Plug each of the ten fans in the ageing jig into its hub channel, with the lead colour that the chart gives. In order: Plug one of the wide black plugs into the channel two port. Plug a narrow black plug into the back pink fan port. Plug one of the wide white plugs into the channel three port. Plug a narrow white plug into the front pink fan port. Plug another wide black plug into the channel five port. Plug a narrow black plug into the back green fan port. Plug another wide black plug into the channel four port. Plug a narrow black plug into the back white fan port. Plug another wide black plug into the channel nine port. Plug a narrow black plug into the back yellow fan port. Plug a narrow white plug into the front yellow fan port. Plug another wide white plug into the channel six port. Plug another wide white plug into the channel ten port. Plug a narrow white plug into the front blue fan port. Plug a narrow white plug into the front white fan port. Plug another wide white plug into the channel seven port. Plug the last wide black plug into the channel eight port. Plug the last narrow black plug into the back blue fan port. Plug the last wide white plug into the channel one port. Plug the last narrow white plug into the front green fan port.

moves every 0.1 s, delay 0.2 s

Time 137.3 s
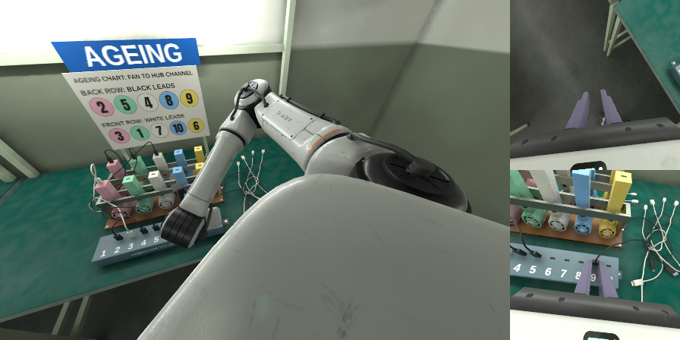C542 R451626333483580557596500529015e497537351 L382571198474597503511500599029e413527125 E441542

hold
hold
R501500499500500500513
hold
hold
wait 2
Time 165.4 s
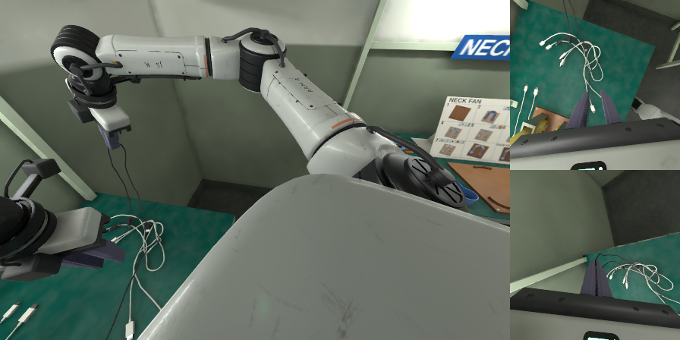C542 R394568355454585526568552448002e499516348 L421593288493598520595500531029e397525205 E441542

R494500492 L499500499 B502500494
R495499493500499500500 L499500498500499500500 B502500495
R495500494500498500500 B501500496
R496500495 L499500499 B501500496
R497500496 Le500497499
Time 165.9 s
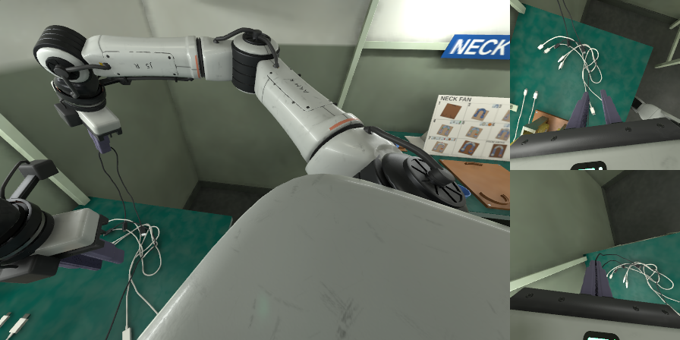C542 R390568351454585525569552451002e495516347 L421593287493598520595500532029e397525204 E441542

R497500497 L499500499 B501500498
R498500497500499500500 L499500498
R498500498
R498500498 L499500498500499500500
hold
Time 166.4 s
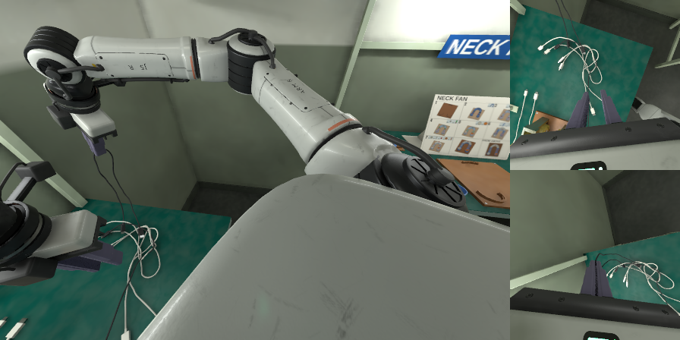C542 R388568349453585524570552452002e494516346 L420593286493598520595500532029e397524204 E441542

hold
hold
L496508503501501500493
L491519506503502501500
L483534511505503502500
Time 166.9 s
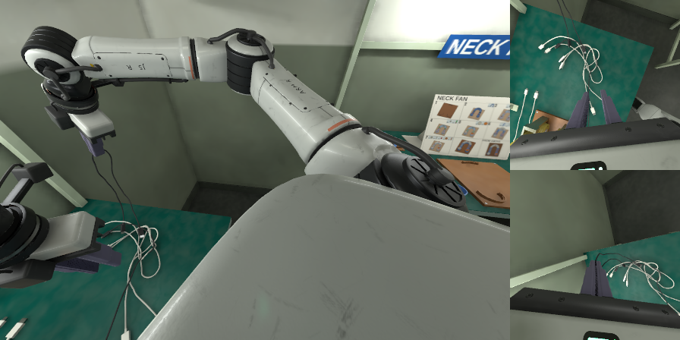C542 R388568348453585524570552452002e493516345 L420593286493598519594500533029e396524203 E441542

L477546516508505502500
Re500500500 L474553518509506502500e497532494
L473554518508505503500e499530496
L477551515506503502500
L483545512504502501500
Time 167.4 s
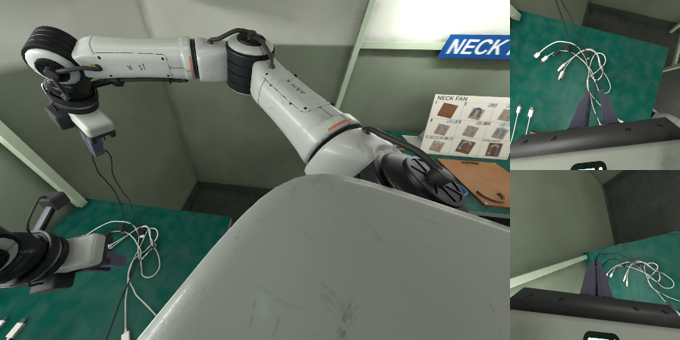C542 R388568348453585524570552452002e493516345 L410614293492595530597500526022e395537201 E441542

L490534507503501501500
L496525503
L499515501
L500508501
hold
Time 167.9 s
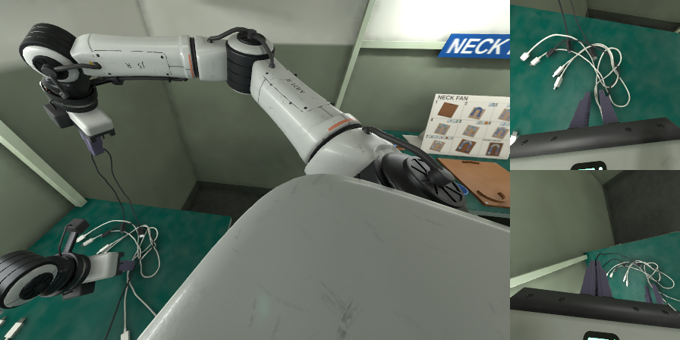C542 R388567348453585524570552452002e493516345 L402635298492593536597500522022e396550203 E441542

hold
hold
L499500499500500500479
hold
L500500500
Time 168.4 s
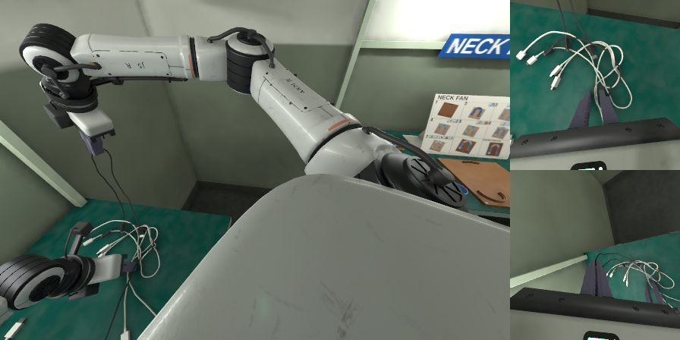C542 R388567348453585524570552452002e493516345 L402637298492593536597500522022e397551203 E441542

hold
hold
hold
hold
hold
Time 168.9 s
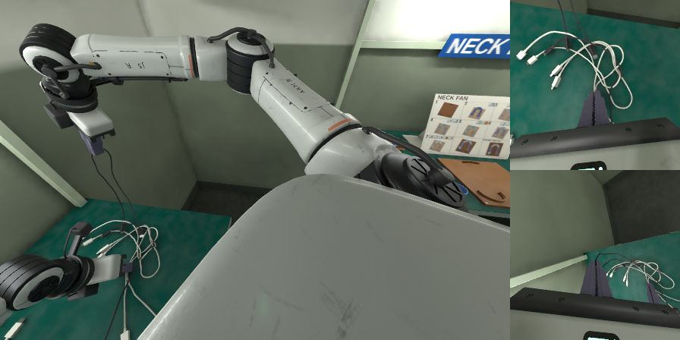C542 R388567348453585524570552452002e493516345 L402637298492593536597500522003e396551203 E441542

R500496499e501494501
R499491498500500501500
R499484496500499503500
R498479494501499504500
R497471492501499504500
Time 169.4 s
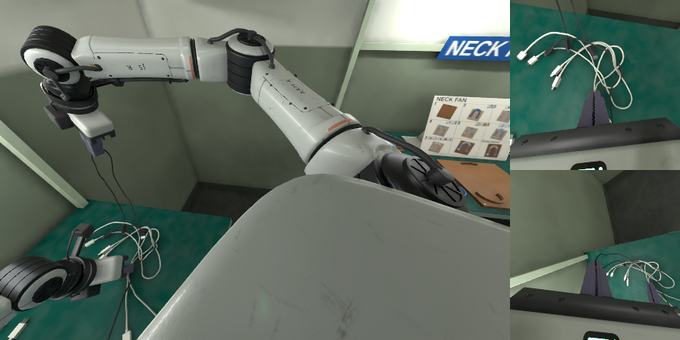C542 R388568348453585524570553452002e493516345 L402639298492593536597500522003e397553203 E441542

R497467491501499504500
R498466492501499505500
R498466494501499506500
R498466496502500507500
R498466496502500508500
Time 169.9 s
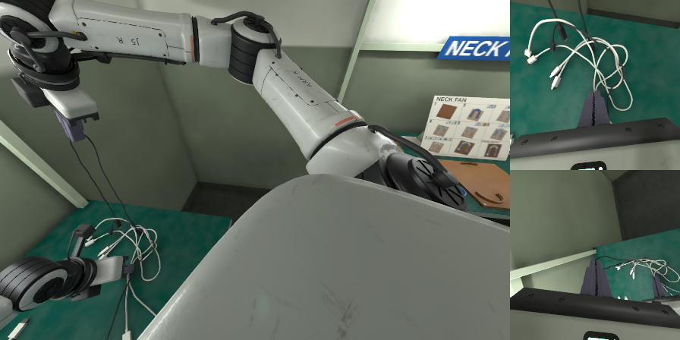C542 R387552344445580525566559455002e496511345 L402639298492593536597500522003e397553203 E441542

R498465497502499508500
R498465498503499508500
R498465498503500509500
R499465498503500509500e509489498
R499465498503500509500e509489498
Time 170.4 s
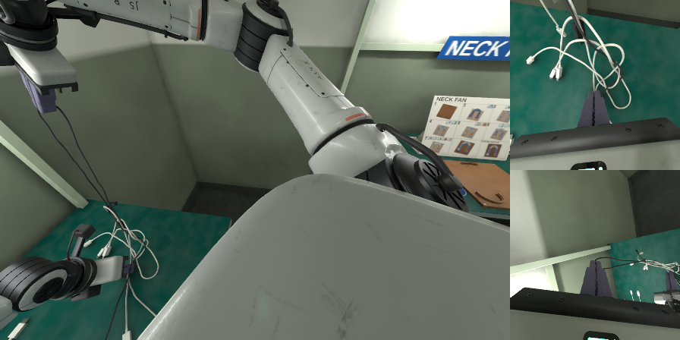C542 R386533342434570527558570458002e499506344 L402639298492593536597500522003e397553203 E441542

R499466498502500508500
R498469499502500507500
R498473499502500507500
R499482499502500505500
R500489500501500503500
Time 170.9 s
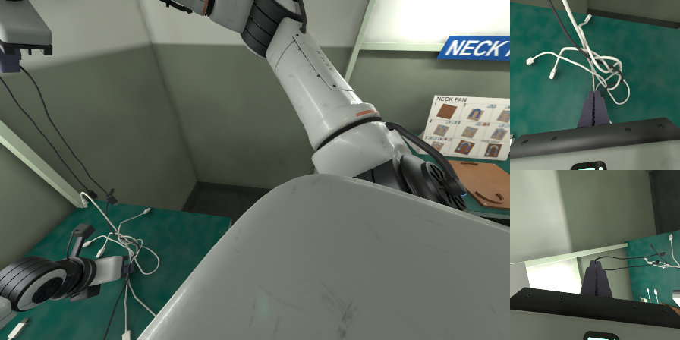C542 R385514341424558530546580462002e503501343 L402639298492593536597500522003e397552203 E441542

R500495500
R500498500
hold
hold
hold
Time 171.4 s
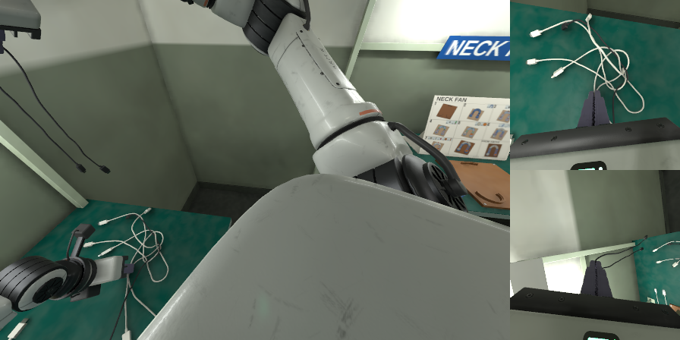C542 R385508341421553531541583463002e504500343 L402639298492593536597500522003e397552203 E441542

hold
hold
hold
hold
hold
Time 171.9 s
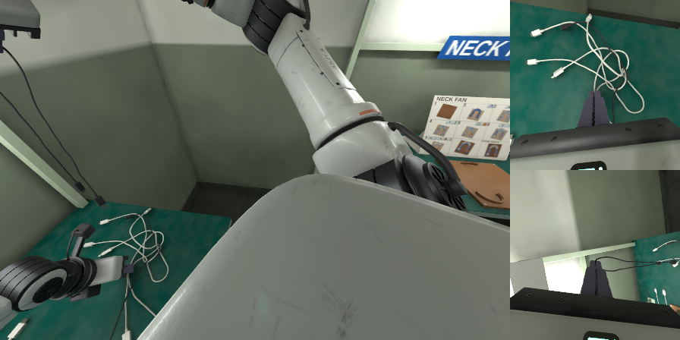C542 R385508340421553531541583463002e504500343 L402639298492593536597500522003e397552203 E441542

hold
hold
hold
hold
hold
